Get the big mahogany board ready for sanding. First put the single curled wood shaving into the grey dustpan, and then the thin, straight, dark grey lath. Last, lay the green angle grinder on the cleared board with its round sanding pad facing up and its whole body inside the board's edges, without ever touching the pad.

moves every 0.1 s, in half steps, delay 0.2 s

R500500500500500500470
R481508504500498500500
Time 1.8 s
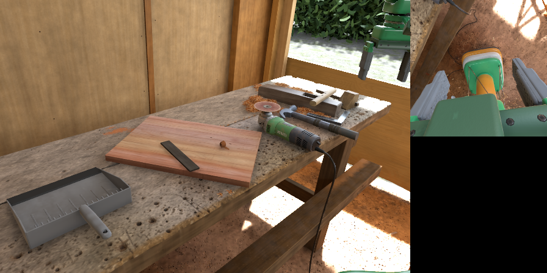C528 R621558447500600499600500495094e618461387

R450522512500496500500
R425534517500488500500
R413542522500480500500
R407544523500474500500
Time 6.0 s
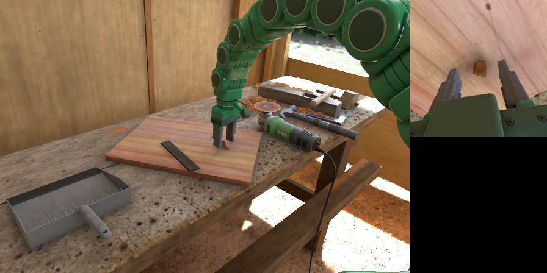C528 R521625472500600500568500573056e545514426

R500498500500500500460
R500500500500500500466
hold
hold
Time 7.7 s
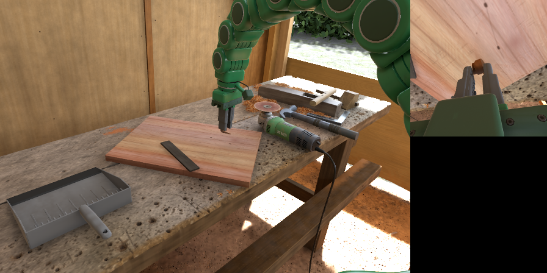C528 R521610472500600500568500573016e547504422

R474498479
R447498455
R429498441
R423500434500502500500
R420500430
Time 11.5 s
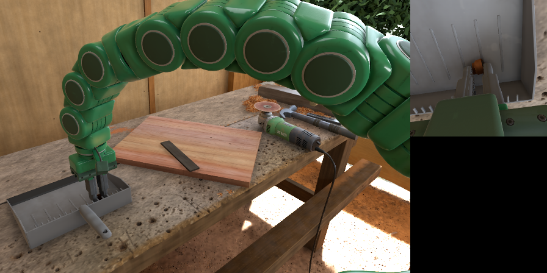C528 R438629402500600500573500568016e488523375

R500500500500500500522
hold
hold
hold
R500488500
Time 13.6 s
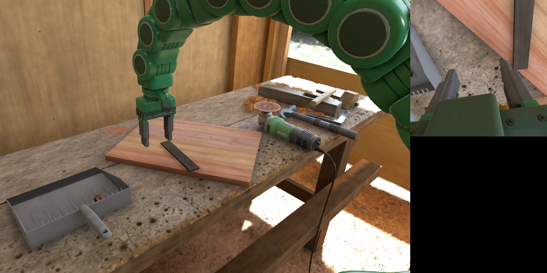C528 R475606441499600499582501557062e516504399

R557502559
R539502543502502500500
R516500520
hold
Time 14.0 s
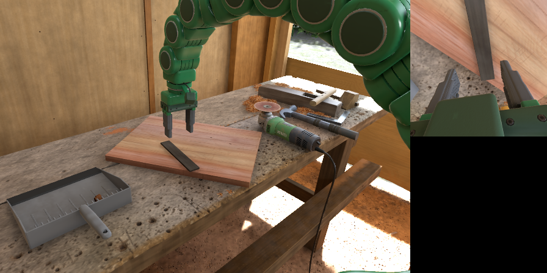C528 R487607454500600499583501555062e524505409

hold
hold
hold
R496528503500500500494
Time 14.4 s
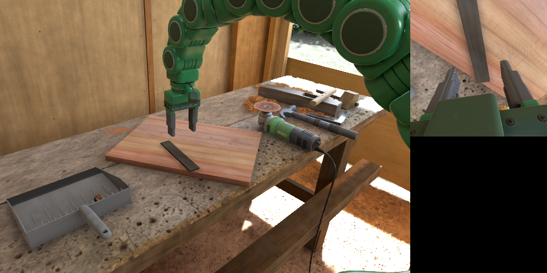C528 R487607455500600500583500555062e524505409

R491556507
R489566505
R491560505
R496552503
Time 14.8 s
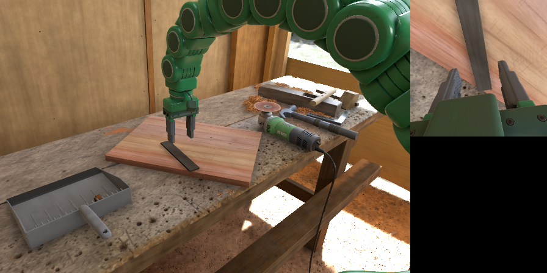C528 R486616456500600500583500555056e522512411

R498544502
R498532502
R500520500
R500510500
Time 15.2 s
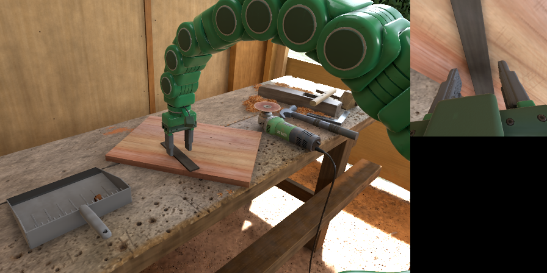C528 R485626456500600500583500555056e520519414

R500502500
R500498500500500500460
R500498498500500500460
R500500498500500500460
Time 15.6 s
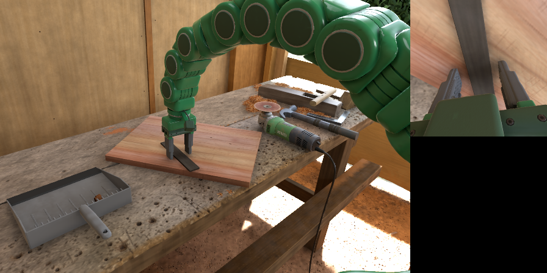C528 R485628456500600500583500555054e520520414

R500500500500500500461
hold
hold
R500496500
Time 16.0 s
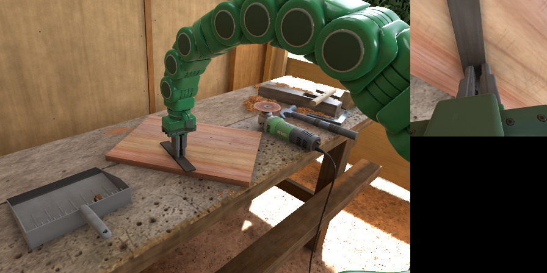C528 R485628456500600500583500555000e520520414

R500486500
R500472500
R500458500
R500448500
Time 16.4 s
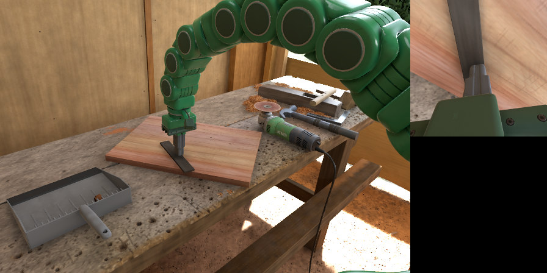C528 R485625456500600500583500555000e520518413

R500448500
R500454500
R500472500
R502490500
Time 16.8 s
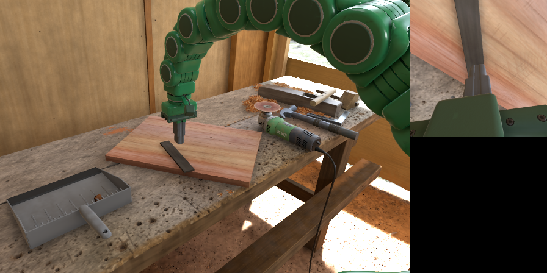C528 R485614456500600500583500555000e522511411

hold
hold
R492522501500506500540
R486544500500510500540
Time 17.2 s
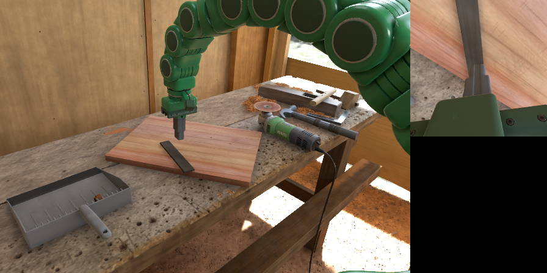C528 R485612456500600500583500555000e522510411

R488552501500510500540
R492548501500510500539
R494540501
R496532500
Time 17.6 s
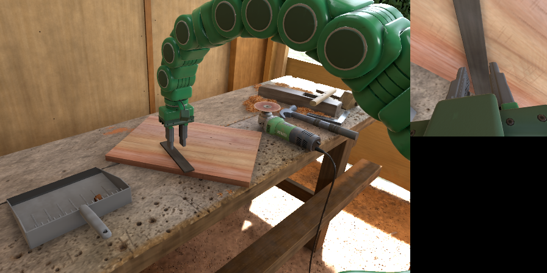C528 R482623456500600500587500549046e519518413

R500524500
R500516500
R500508500
R500502500500500500460
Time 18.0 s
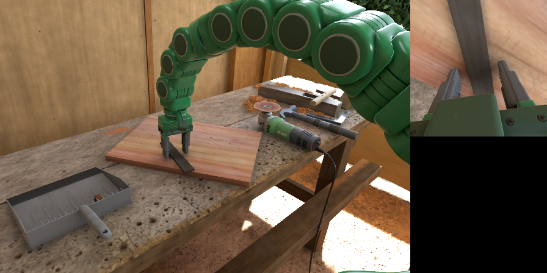C528 R482628456500600500588500548056e518522414

R500500500500500500460
R500500500500500500460
R500500500500500500460
hold
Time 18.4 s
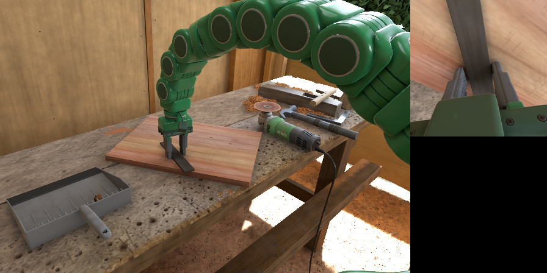C528 R482629457500600500588500548033e518522414

hold
R500496498
R500486498
R500472500
R500458500
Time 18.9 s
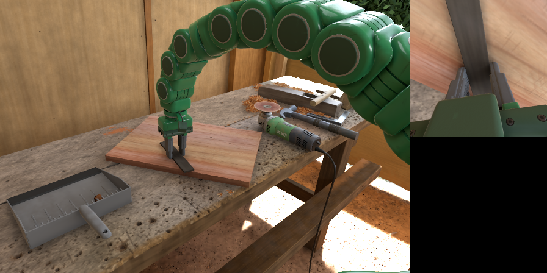C528 R482628456500600500588500548033e518521414

R500448500
R500444502
R500452500
R502472498
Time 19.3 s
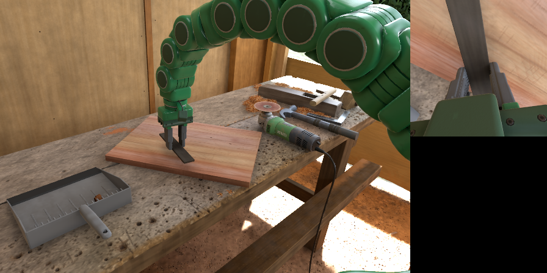C528 R482617457500600500588500548033e520514412

hold
hold
hold
R472500479500508500500
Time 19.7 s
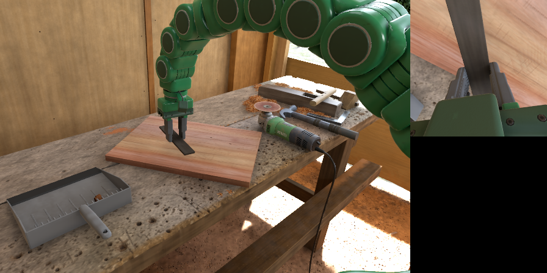C528 R482614456500600500588500548033e520512411

R447498455500518500500
R436498448500526500500
R439498450500534502500
R443498453500538502500
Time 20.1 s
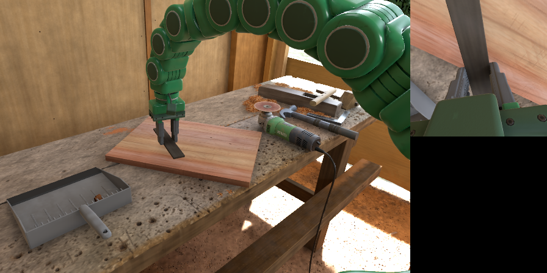C528 R473614449501600500593499537033e514513406

R441498453500538500500
R441498453500538500500
R441498453500538502500
R445498453498538502500
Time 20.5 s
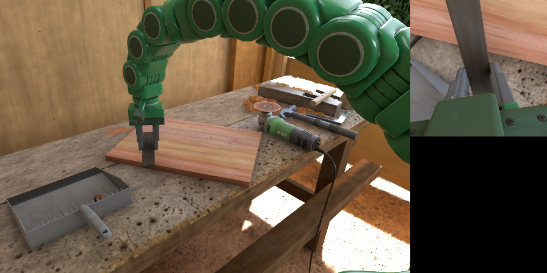C528 R460614438501600500600499509033e506514399

R445498453498538500500
R445498453500538500500
R443498453500538502500
R441498453500538502500
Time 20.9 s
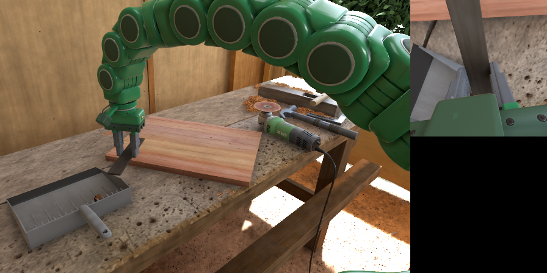C528 R448613428501600500598499480033e498517393

R443500453500538500500e459512469
R443500453500538500500
R443498451500538500500
R443496453500538502500
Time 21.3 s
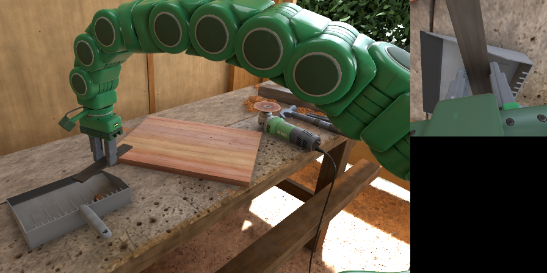C528 R436613418501600500588499453033e490520386

R443502453500536502500
R443516453500532500500
R443532453500526500500
R463552469500516502500
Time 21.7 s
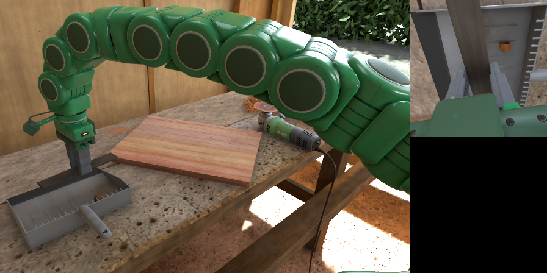C528 R423614407500600500572500431033e482526380

R483564488
R498562498
R500548500500498500500
R500534502
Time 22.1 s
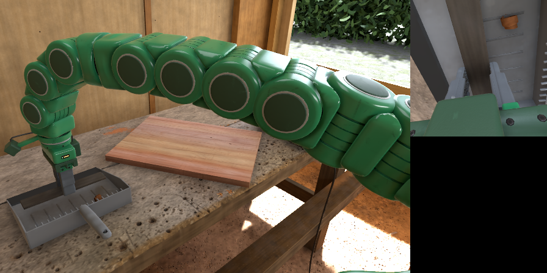C528 R418627403500600500567500426033e477536379

R500522502
R500510502
R502502500
hold
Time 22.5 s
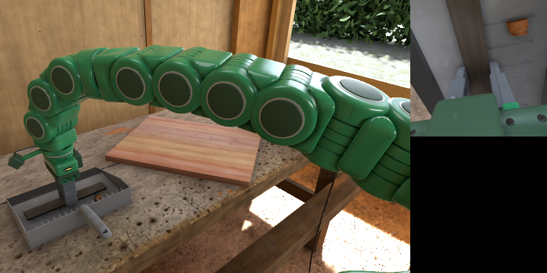C528 R418632403500600500568500426033e476540379

hold
R500500500500500500519
hold
hold
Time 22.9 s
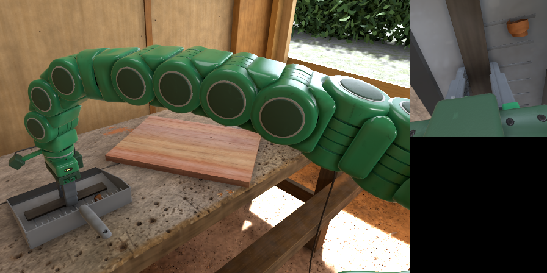C528 R418632403500600500568500426033e476540379

hold
R502496500
R502480500
R504458502
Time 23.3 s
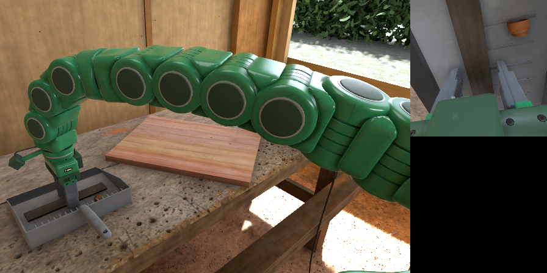C528 R418632403500600500568500426052e477539379

R506434503
R509420505500500500540
R528418515500496500540
R551428528502492500540
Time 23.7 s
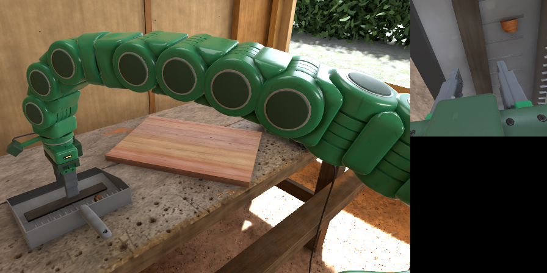C528 R419619404499600500568501426054e479530378

R570452539504486502500
R581480548504480502500
R590494553506478503500
R592500553508474503500
